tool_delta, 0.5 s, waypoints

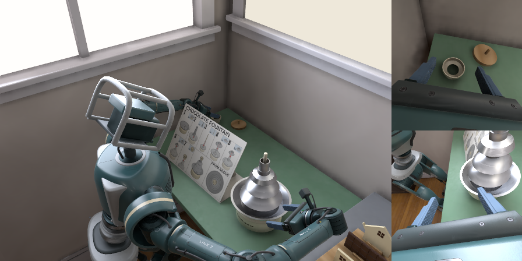R 252 922 771, -58 56 59, 71 -2 71, 85. L 68 1097 1680, 74 54 40, 48 -1 -88, 84. Base. Camera 1167, -2 59 81, 100 3 0

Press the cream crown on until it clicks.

R500501500500500500500 L480497544500500500500 B500500500
